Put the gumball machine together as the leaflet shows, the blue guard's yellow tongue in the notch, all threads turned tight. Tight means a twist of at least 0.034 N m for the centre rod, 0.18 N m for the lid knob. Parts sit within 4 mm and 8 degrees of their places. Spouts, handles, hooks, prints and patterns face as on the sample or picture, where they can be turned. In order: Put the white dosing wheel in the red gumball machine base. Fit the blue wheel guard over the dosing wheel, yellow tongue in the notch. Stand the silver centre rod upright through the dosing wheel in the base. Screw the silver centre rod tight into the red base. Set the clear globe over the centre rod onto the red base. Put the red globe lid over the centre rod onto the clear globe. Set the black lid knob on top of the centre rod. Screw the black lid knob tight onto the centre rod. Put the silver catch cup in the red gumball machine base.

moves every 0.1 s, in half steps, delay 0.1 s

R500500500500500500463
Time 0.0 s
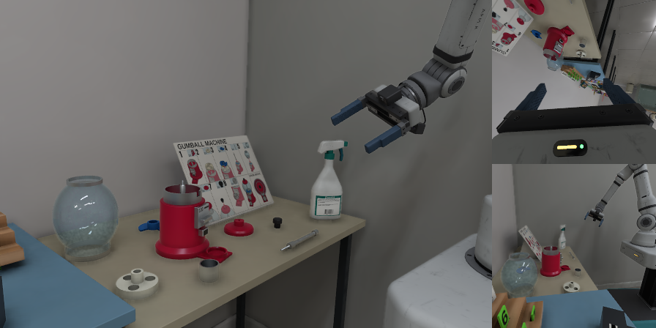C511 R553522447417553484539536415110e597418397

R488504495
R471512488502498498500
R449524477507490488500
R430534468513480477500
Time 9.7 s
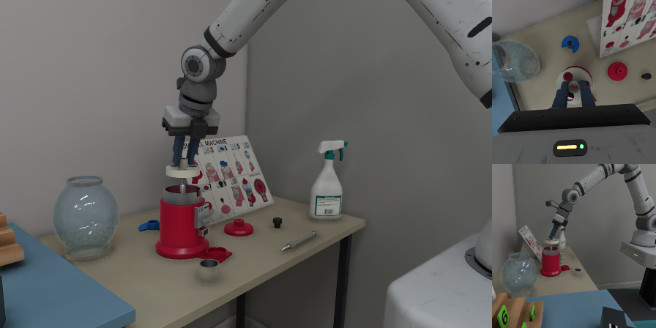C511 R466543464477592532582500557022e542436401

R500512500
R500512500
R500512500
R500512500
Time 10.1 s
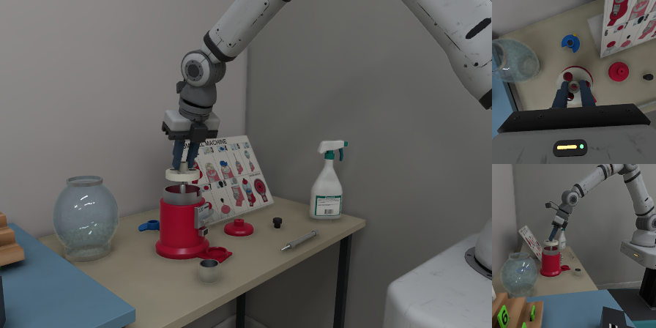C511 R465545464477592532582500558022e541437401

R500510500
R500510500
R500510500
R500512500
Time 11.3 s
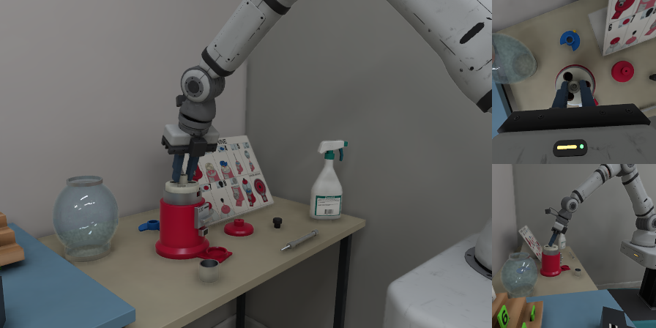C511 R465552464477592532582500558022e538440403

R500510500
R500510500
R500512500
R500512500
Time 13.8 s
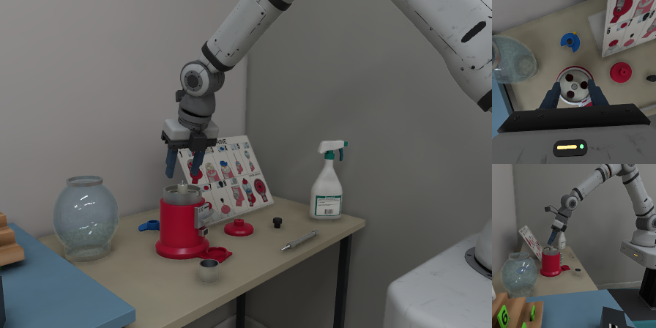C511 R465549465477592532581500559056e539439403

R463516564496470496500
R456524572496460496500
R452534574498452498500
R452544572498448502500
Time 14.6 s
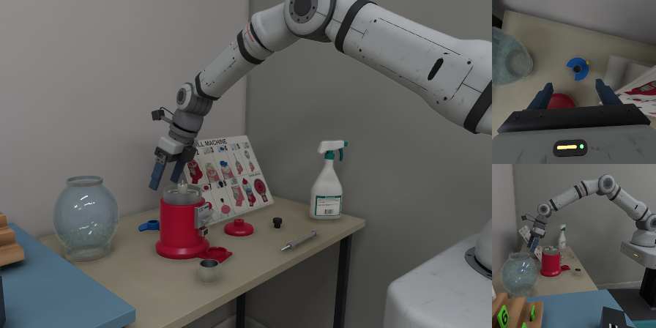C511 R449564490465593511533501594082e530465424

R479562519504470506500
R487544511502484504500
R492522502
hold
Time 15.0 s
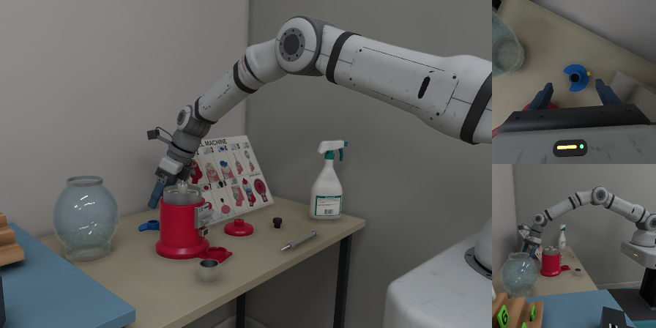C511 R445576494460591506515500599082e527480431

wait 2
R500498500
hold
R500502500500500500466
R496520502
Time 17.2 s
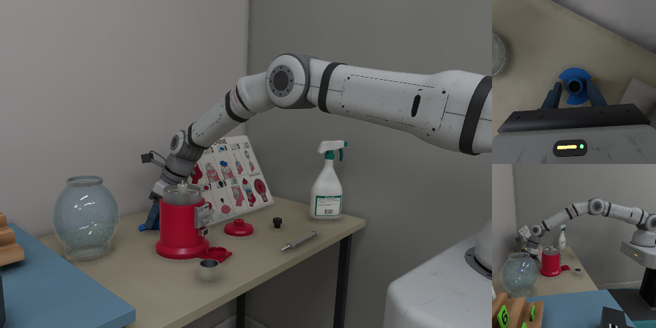C511 R441591495460591506515500599048e524495433

hold
hold
hold
hold
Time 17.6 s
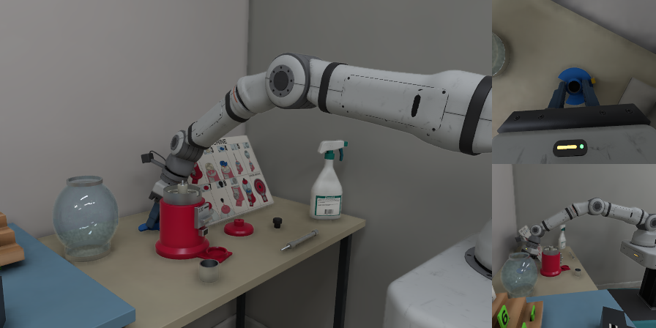C511 R441591495460591506515500599031e524495433

hold
R502496500500500500492
R502478500
R502454500500504498500
R504428496498518494500
R506416492497534490500
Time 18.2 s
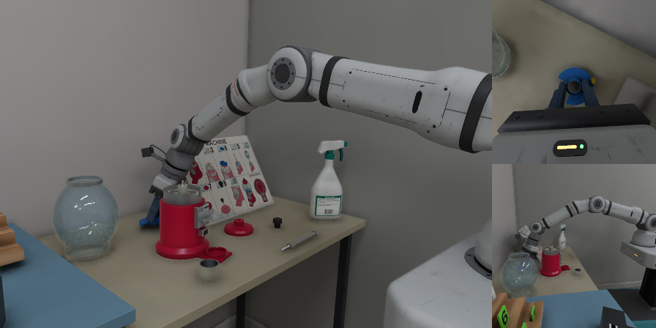C511 R441585495461592507517500599030e524492432

R511416491495548488500
R513424489497558488500
R515430487497562488500
R517430485499566488500
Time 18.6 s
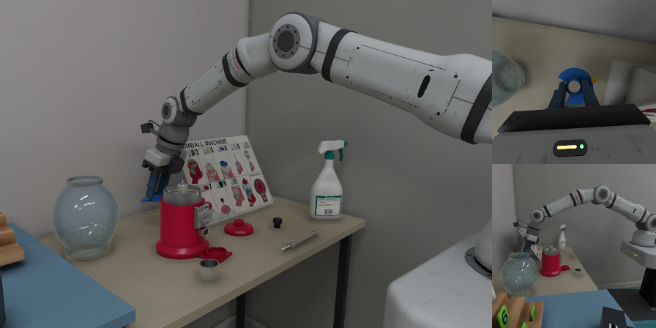C511 R443569493472595516549500587030e524479427

R521432483501568490500
R523436477502570492500
R528442469502572496500
R530450465502572496500
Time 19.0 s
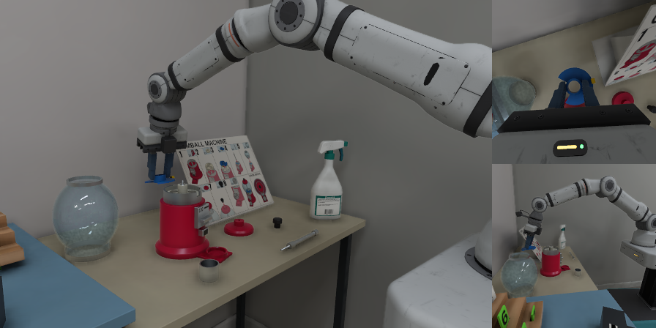C511 R447556489488596526583495555030e523470420

R534458460504572498500
R536466456506572498500
R537472452508572500500
R539478452508572502500
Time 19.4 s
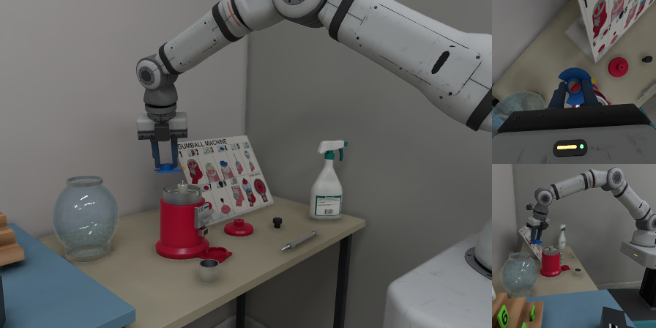C511 R454548481504595532599493508030e524461413

R539486450508572502500
R539488450510570505500
R537496450512566505500
R534502454512558503500
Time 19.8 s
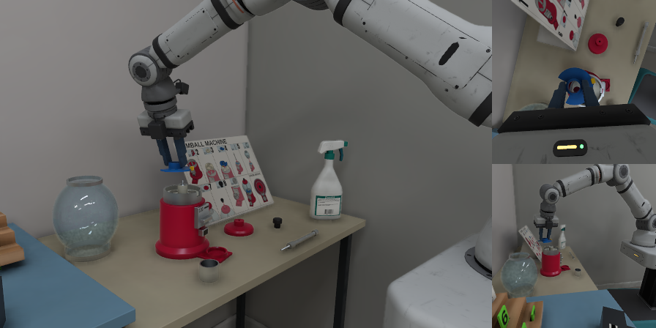C511 R462545471518593533592497460030e524455407

R526516465506540500500
R513522479504520500500
R507518490
hold
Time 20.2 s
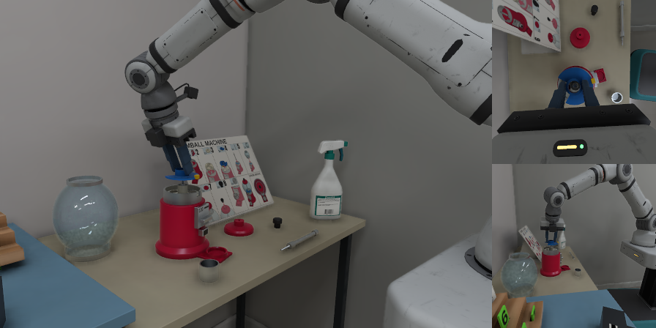C511 R466548465525591533580500439030e524453404

hold
R500500500
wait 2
R500502502
R500506502
R500508502
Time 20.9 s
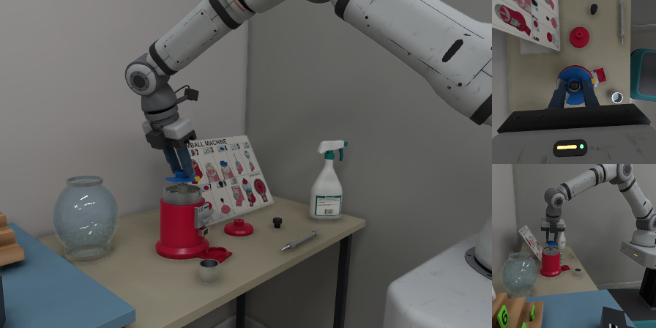C511 R466548464525591533580500439030e524453403

R502508500
R502510500
R500510500
R500512500
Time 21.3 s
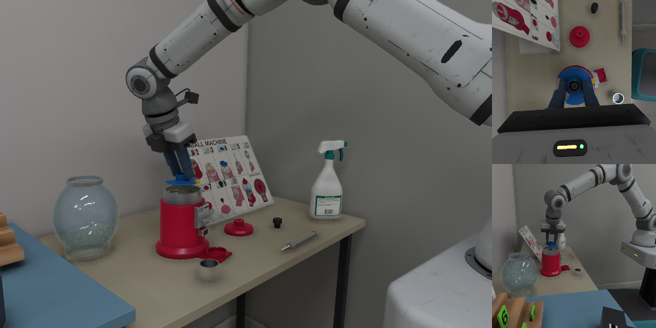C511 R466550465525591533580500439030e524454404

R500510500
R502512500
R500510500
R500512500
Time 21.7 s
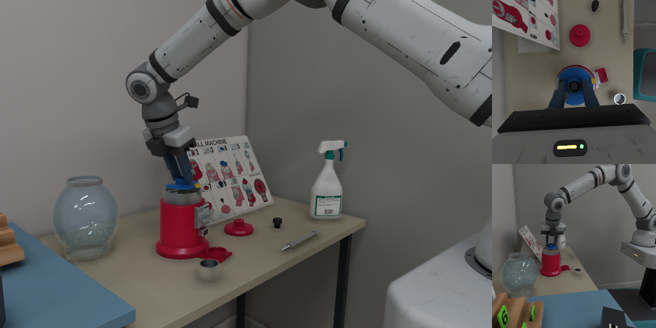C511 R466553465525591533580500439030e523455404

R500510498
R500510498
R500510500
R500510500
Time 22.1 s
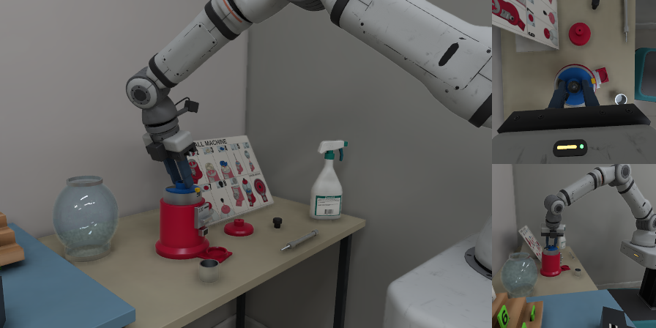C511 R466555464525591533580500439030e522456404

R500510500
R500510500
R500508500
R500508500
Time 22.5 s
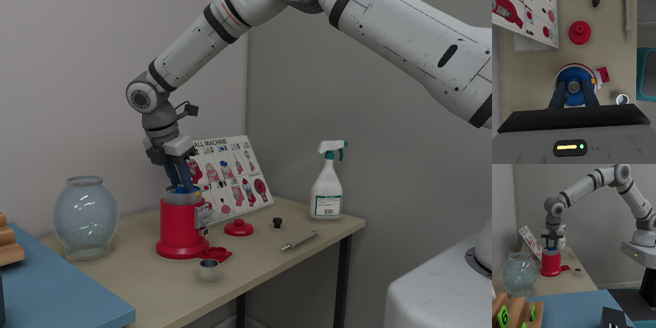C511 R466557465525591533580500439030e522457405

hold
hold
R500504500500500502516
R500500500
hold
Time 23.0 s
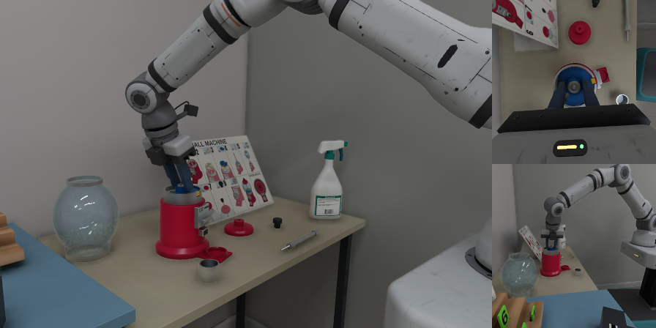C511 R466557464525591533580500439036e522457405

hold
hold
hold
R502478500
R502458500500498500514
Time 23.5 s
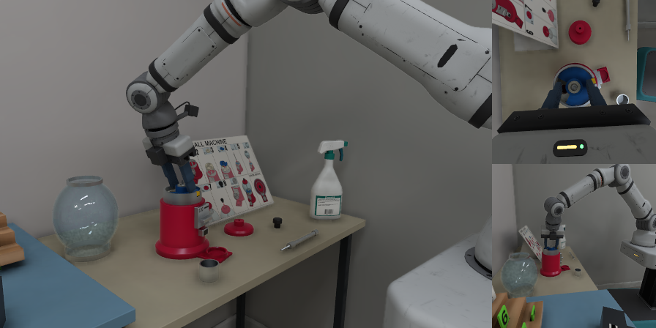C511 R466557465525591533580500439046e522457405

R508440500498496498500
R518440501496490494500
R540454504495474486500
R558472505491458480500
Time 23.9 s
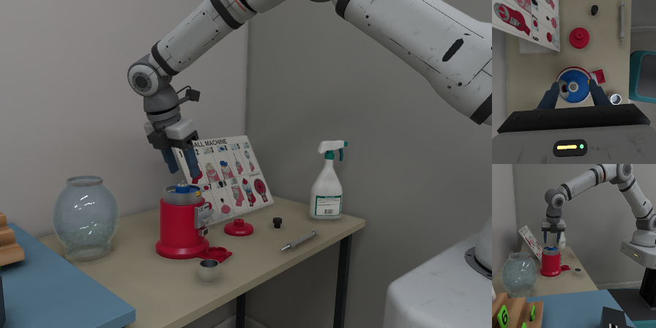C511 R468547465525591533582498442060e525452403

R564490505487446473500
R562498505486442469500
R560504505484442467500
R560506507484442467500
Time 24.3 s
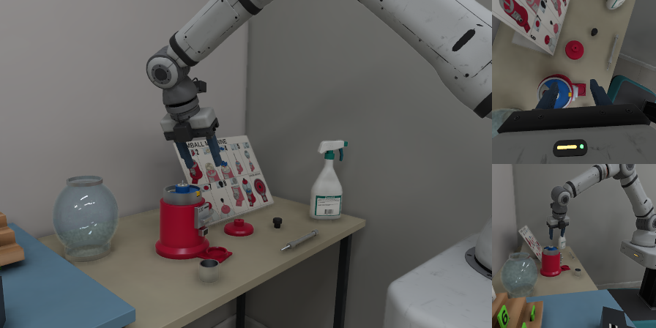C511 R480544466529589535594480474060e531445402

R560510507482442469500
R558514507482442469500
R558516507482442467500
R556518507482444467500
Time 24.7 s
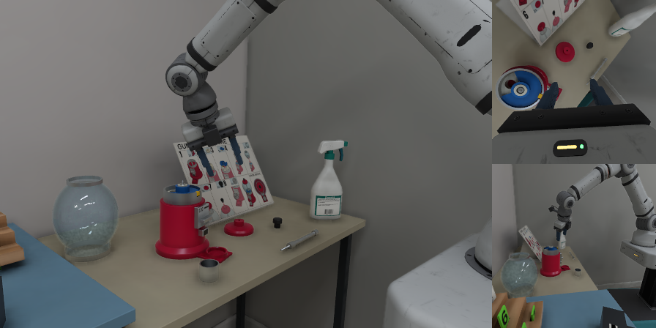C511 R492546467534587537590459516060e535442403

R556518505480444469500
R556522507478444469500
R556524507478444469500
R552526507480444467500
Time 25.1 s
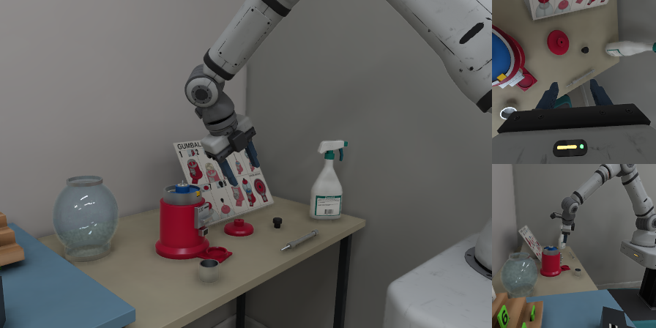C511 R503550468538584539565446554060e538440404

R550526507480442467500
R550528509478444469500
R550528509478444469500
R548530508478444469500
